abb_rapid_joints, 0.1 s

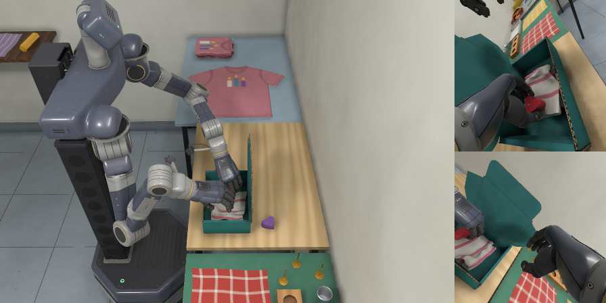R joints 72 27 -32 130 51 -101 -14, 397 -310 210, 25 5 -97, 95 19 25, 32, tips 15 23 124, 21 71 125, 4 70 125, -12 71 121, -28 73 109. L joints 15 49 -81 93 42 -58 -1, 423 -116 48, 15 -2 -99, -30 95 -7, 36, tips 15 -19 124, 21 -68 125, 4 -72 126, -12 -63 122, -28 -65 109. Torso joints 548. Base. Camera 427 -1057 1178, 0 71 -70, 100 -1 -1
T_ROB_R: MoveAbsJ [71.7,27.0,-32.2,130.2,51.3,-101.2,-13.6], vmax, fine, tool0;
T_ROB_R: g_MoveTo 32.3;
T_ROB_R: Set_thumb [15.4,23.3,124.0];
T_ROB_R: Set_index [20.9,70.7,125.1];
T_ROB_R: Set_middle [3.8,70.4,125.1];
T_ROB_R: Set_ring [-12.1,71.2,121.4];
T_ROB_R: Set_little [-27.5,72.9,109.0];
T_ROB_L: MoveAbsJ [14.7,49.2,-81.3,93.1,41.9,-57.7,-1.2], vmax, fine, tool0;
T_ROB_L: g_MoveTo 36.3;
T_ROB_L: Set_thumb [14.8,-19.0,124.4];
T_ROB_L: Set_index [21.1,-68.4,125.1];
T_ROB_L: Set_middle [4.0,-72.1,126.0];
T_ROB_L: Set_ring [-12.5,-63.0,121.6];
T_ROB_L: Set_little [-27.7,-64.8,109.4];
Set_torso [548.0];
Set_base [0.0,0.0,0.0];

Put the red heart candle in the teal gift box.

T_ROB_R: MoveAbsJ [71.8,26.8,-32.2,130.2,51.2,-101.1,-13.8], vmax, fine, tool0;
T_ROB_R: g_MoveTo 32.2;
T_ROB_R: Set_thumb [15.3,22.6,124.1];
T_ROB_R: Set_index [20.5,71.2,125.1];
T_ROB_R: Set_middle [3.7,71.0,125.1];
T_ROB_R: Set_ring [-12.5,71.0,121.9];
T_ROB_R: Set_little [-27.6,72.9,109.1];
T_ROB_L: MoveAbsJ [15.5,48.0,-83.1,91.9,41.0,-55.3,-1.7], vmax, fine, tool0;
T_ROB_L: g_MoveTo 21.5;
T_ROB_L: Set_thumb [14.8,-31.0,122.4];
T_ROB_L: Set_index [20.1,-62.9,124.1];
T_ROB_L: Set_middle [5.0,-64.1,123.0];
T_ROB_L: Set_little [-27.7,-65.2,109.4];
Set_base [-0.1,0.0,0.0];
